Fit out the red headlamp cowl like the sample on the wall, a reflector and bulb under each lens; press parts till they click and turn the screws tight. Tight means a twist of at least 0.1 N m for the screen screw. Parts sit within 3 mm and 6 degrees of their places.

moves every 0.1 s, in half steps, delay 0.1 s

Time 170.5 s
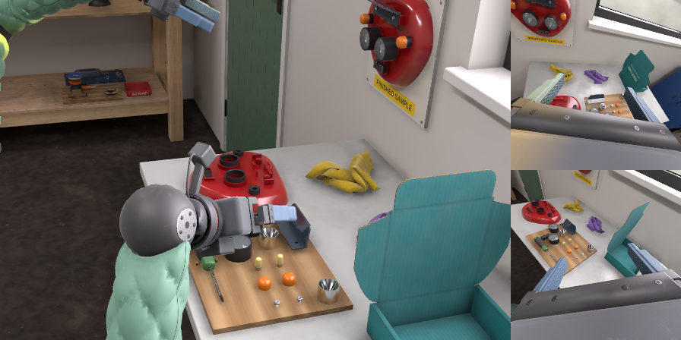C527 R506627459554543573583458463110e455706350 L486594592589544490494491401110e342620664

R498498498 L498496498
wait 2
L498498498
hold
L500498498500498500500e506492500
L500500500e506486496
L502502500502496502500e508488499
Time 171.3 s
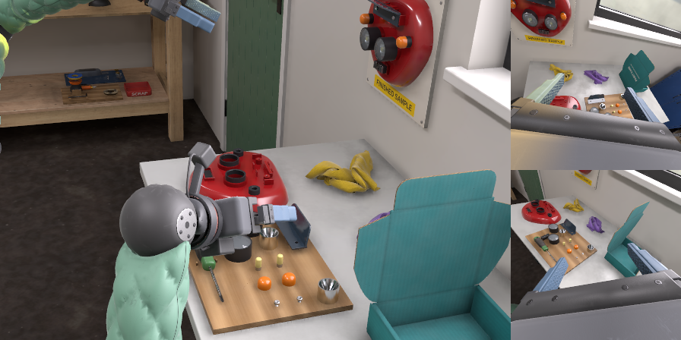C527 R506627459554543573583458463110e455706350 L486594592589544491494491401110e342619664

L502502500e510488499
L504502500500496502500e508486499
L504500500e508484497
L504502500500496502500e508482497
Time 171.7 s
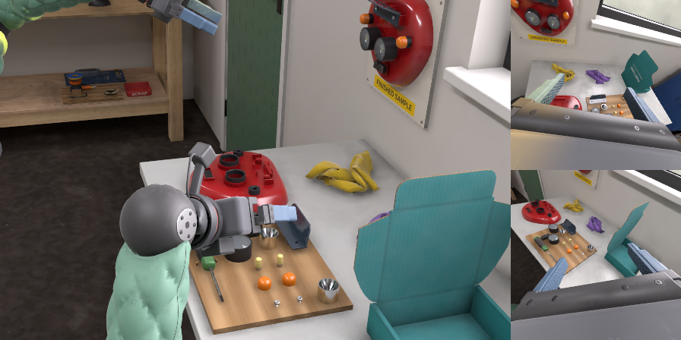C527 R506627459554543573583458463110e455706350 L487595592589545493496492400110e342616663

L506504500502496502500e508480497
L506504500502496502500e508478495
L506504498502494502500e510476495
L508504497e512476495
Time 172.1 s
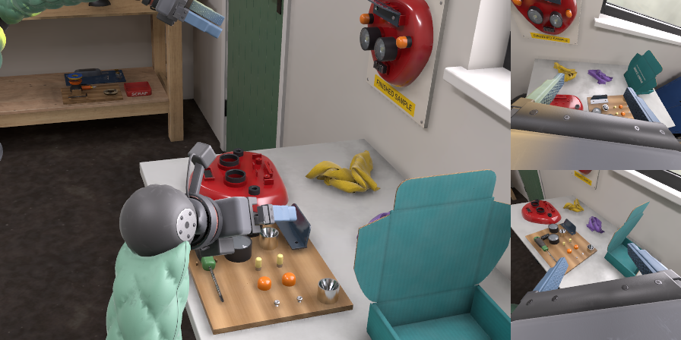C527 R506627459554543573583458463110e455706350 L489597593589546496500492400110e342612662

L510506497502496502500e510472495
L510506497502494502500e513468493
L510506497502494502500e515470493
L512508495502494502500e517470493
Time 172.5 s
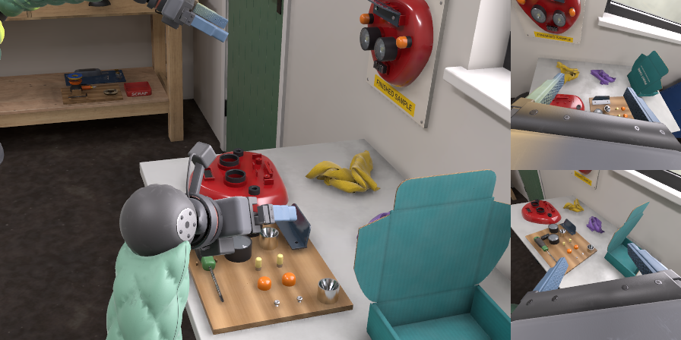C527 R506627459554543573583458463110e455706350 L491599592588548500504494400110e342605660

L513508493502494502500e519466492
L515508493502496502500e521464490
L515508491502496502500e521462490
L515510491504496502500e525464490
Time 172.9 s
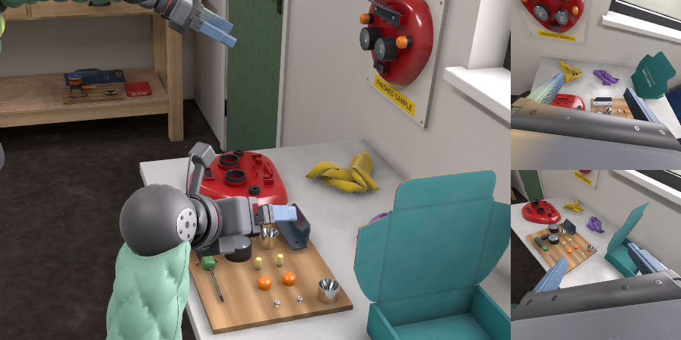C527 R506627459554543573583458463110e455706350 L495601592587549504508495400110e344598658

L515510489504496502500e529462488
L517512487504496502500e531460486
L519512485504496502500e533458485
L519514483504496502500e537460485
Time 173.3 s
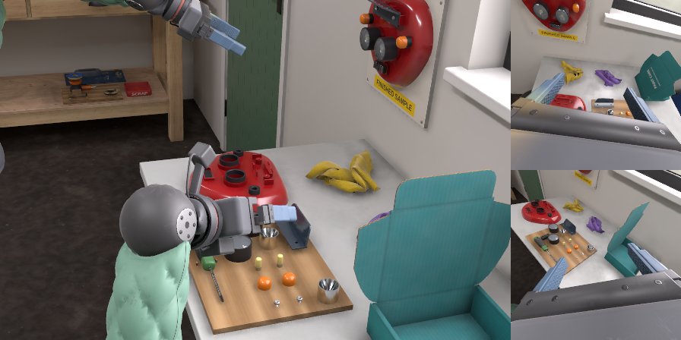C527 R506627459554543573583458463110e455706350 L499604590586550509511498401110e348590655

L521516480502496504500e541460485
L520516478502498504500e543460483
L522518478504500502500e543462483
R496496498 L522520474504500502500e547460480
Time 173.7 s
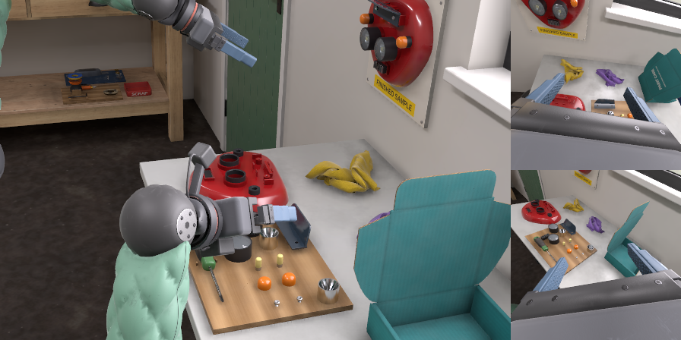C527 R506627459554543573583458463110e455706350 L504608586584552512514501401110e354581652

L522522472504500502500e551462480
L522522470504500502500e553464480
L524524468504500502500e556464478
L523526466502500504500e560466477
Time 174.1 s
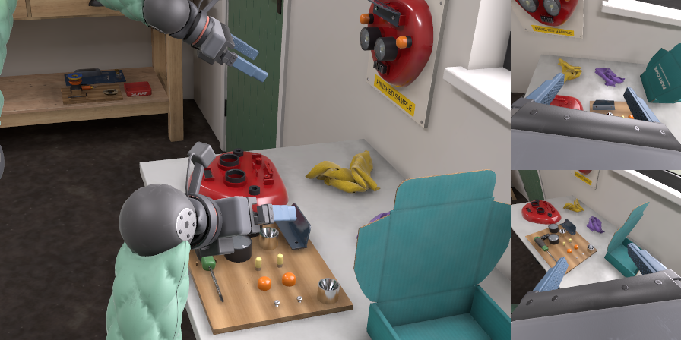C527 R506627459554543573583458463110e455706350 L510614580583553514514504401110e362572647

L523530464502502504500e562468477
L523530464502502502500e562470477
L521532462502504502500e564474475
L521534460502504504500e566476475
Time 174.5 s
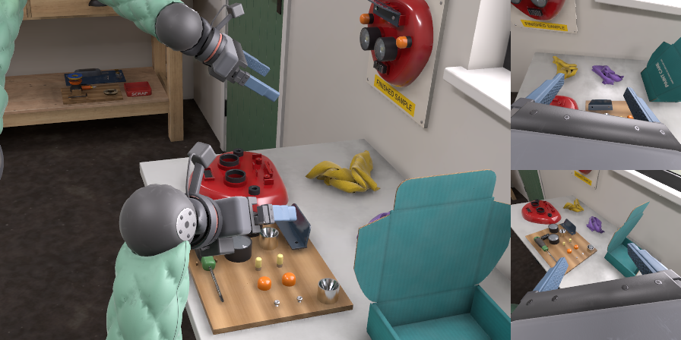C527 R506627459554543573583458463110e455706350 L515620574582555515513506401110e373565642

L521536458502504504500e568478473
L521538456502504504500e570480473
L517538455500504504500e570484473
L517542455500506504500e572486472
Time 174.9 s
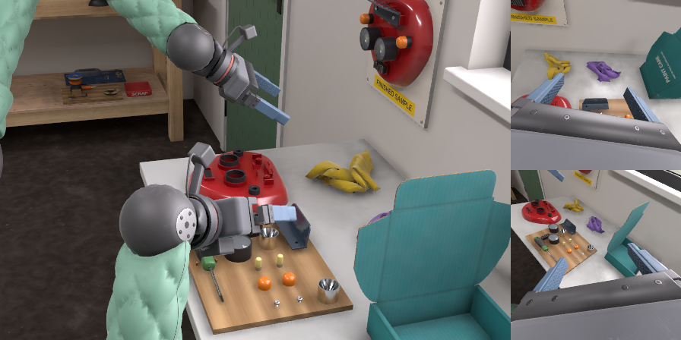C527 R506627459554543573583458463110e456706350 L521629565581557514511509401110e385560637

L515542455500506504500
L512544453500506504500
L512544453500506504500
L510544453498506504500
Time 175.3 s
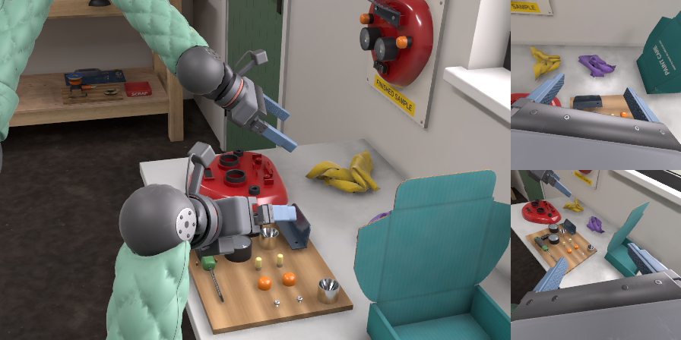C527 R506627459554543573583458463110e456706350 L525639555579560511507509401110e398557631

L508544453498506504500
L506544453498506504500
L505544456498506504500
L503546456498506506500
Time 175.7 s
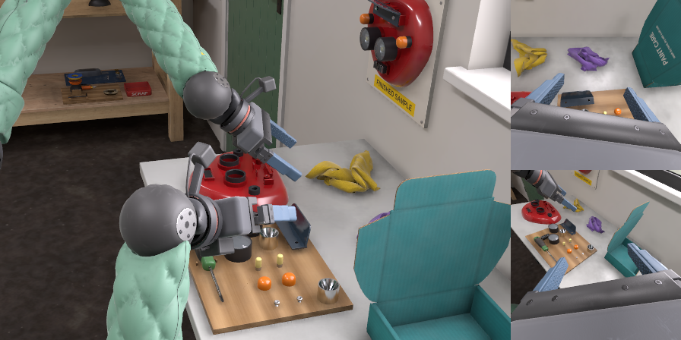C527 R506627459554543573583458463110e456706350 L527649545578562507502509400110e410557626

L503542456496506504500
L501540458496506504500
L499542460496506504500
L497540460498504504500
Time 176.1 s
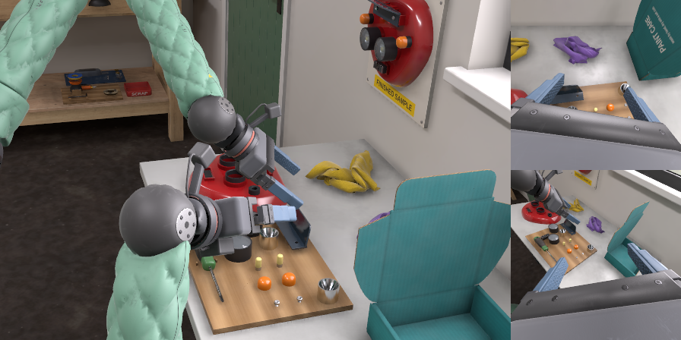C527 R506627459554543573583458463110e456706350 L528660536575566503498506400110e421558621

L495536462498504504500e554516476
L495534464498506504500e551518480
L495534466496506504500e549518480
L494530468496504504500e546516478
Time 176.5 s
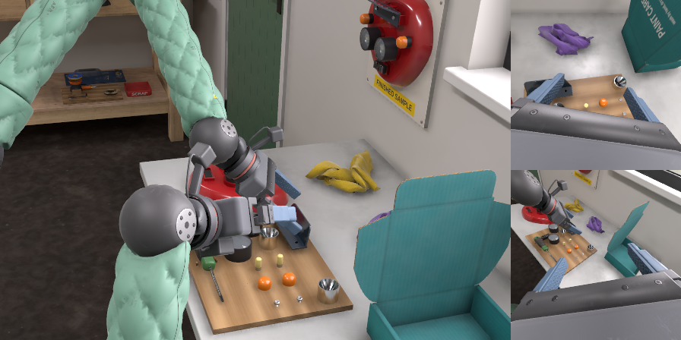C527 R506627459554543573583458463110e456706350 L528668528573568499494505400110e431560617

L494528470496504504500e543516481
L494526472498504504500e541516481
L492524477498502504500
L492522479498502502500
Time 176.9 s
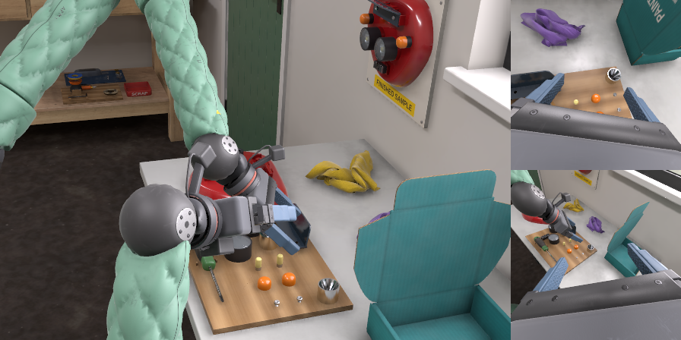C527 R506627459554543573583458463110e456706350 L527675522571570495491502400110e438563614

L494516480498502502500
L495514482498502502500
L495510484498502502500
L495508488
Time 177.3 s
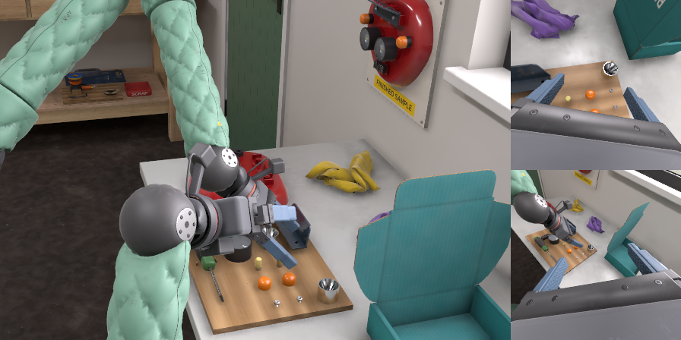C527 R506627459554543573583458463110e456706350 L527680518570572494490501401110e442565612

L495506492
L496502494500502500500
hold
hold
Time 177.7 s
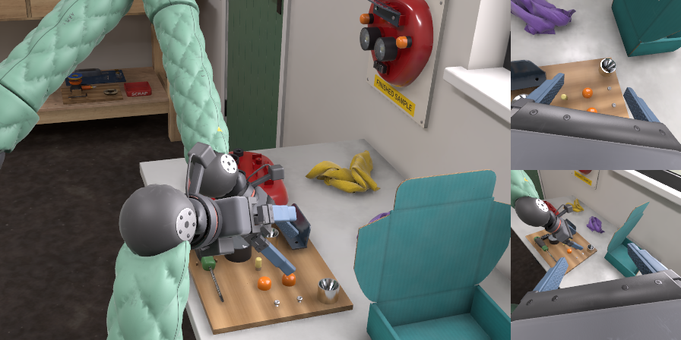C527 R506627459554543573583458463110e456706350 L526682516569572493489500401110e444565611

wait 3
L496494498
L496494496
hold
hold
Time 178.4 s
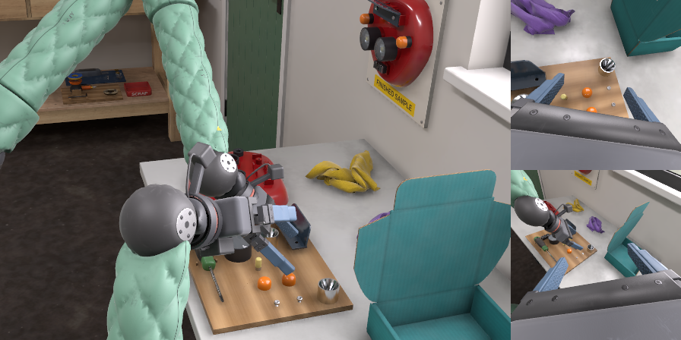C527 R506627459554543573583458463110e456706350 L526682516569572492489500401110e444565611

hold
L500508506500498500460e519536519
L503520514498496500460e525562536
L503524518498496500460e522552526
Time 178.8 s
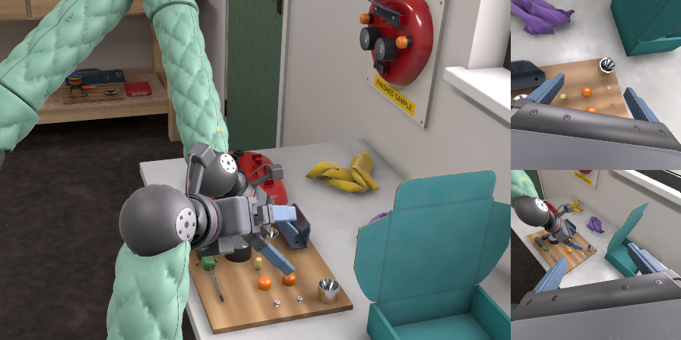C527 R506627458554542573583458463110e456706350 L526682516569572493489500401108e444568613

L503516512500498500460e517528507
L498506504502498500472
hold
L498496498500500500500
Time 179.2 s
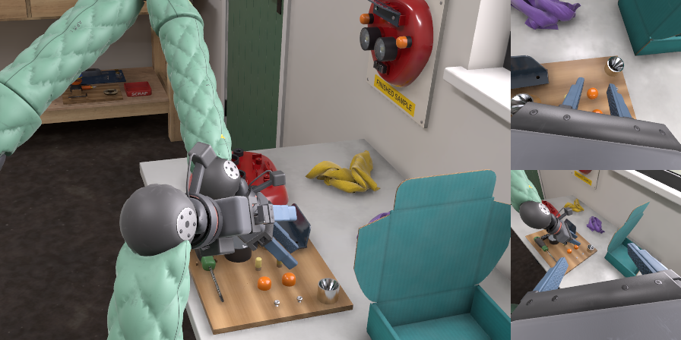C527 R506627459554543573583458463110e456706350 L527687519569572494491500400042e446574617

hold
hold
L498496498
hold
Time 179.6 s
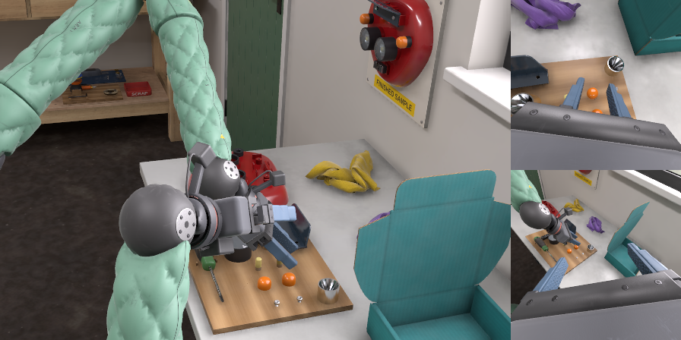C527 R506627459554543573583458463110e456706350 L527687519569572494491500400042e446574617

hold
hold
L498514498
L498532498
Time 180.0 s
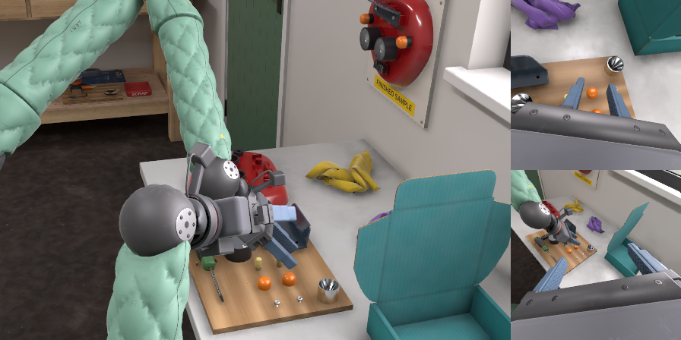C527 R506627459554542573583458463110e456706350 L527687519569572494491500400042e446574617

L498542498500502498500
L498542498
L496534500e530532496
L498522498e526524494
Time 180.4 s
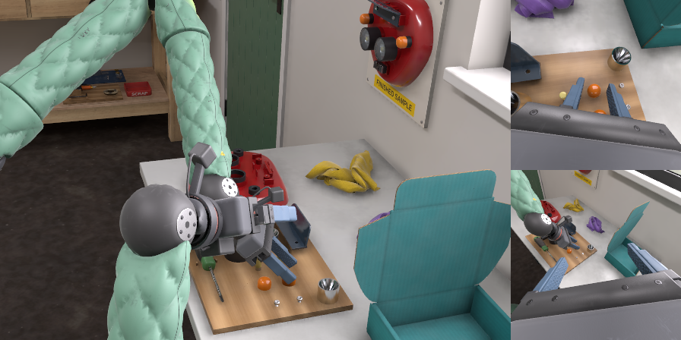C527 R506627459554543573583458463110e456706350 L527696519569572493490500400042e451580617

L498510498e519514492
L498500498e512506493
Le510504493
L498498500500500500460
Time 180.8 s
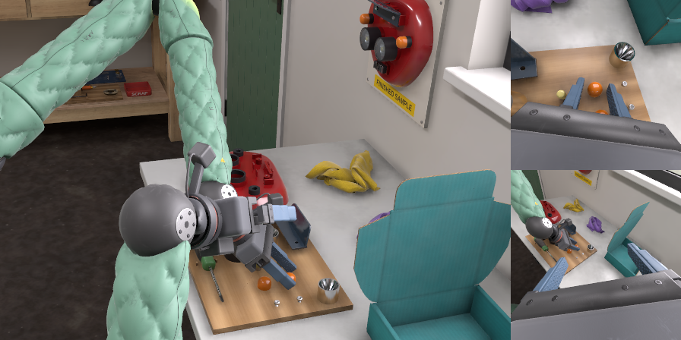C527 R506627459554542573583458463110e456706350 L527698519569572493490500400042e453582617

L498496500500500500460
L498498498500500500460
L498496498500500500474
hold
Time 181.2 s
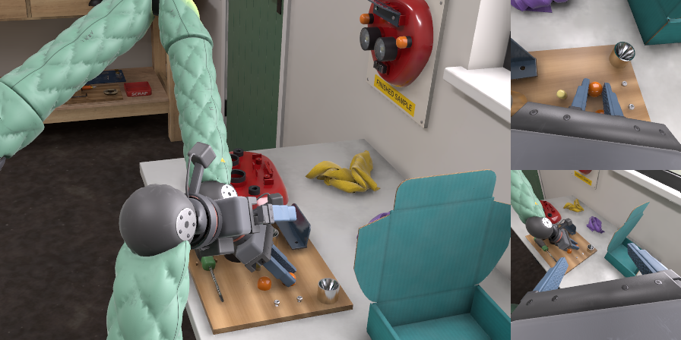C527 R506627459554543573583458463110e456706350 L527698519569572493490500400025e453582617

hold
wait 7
L498478500
L496456502502498500500
L495430514502496500500e464464507
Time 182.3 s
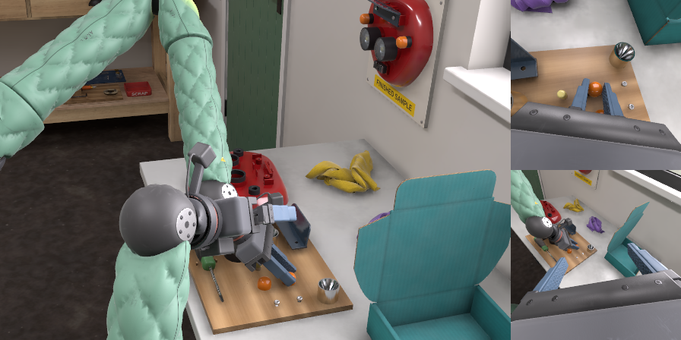C527 R506627459554543573583458463110e456706350 L527697519569572493490499400025e452581617

L490418533500494500500
L487428563500488500500
L483450588500484500500
L480472602500480500500e431518563
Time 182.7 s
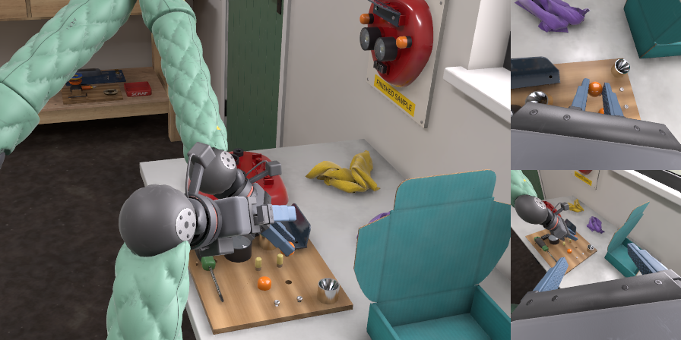C527 R506627459554542573583458463110e456706350 L525683527569572497495500400025e439574623

L478490606500480500500e435534565
L478498608502478500500e437540565
L478496608502478500500
L478496608502478500500
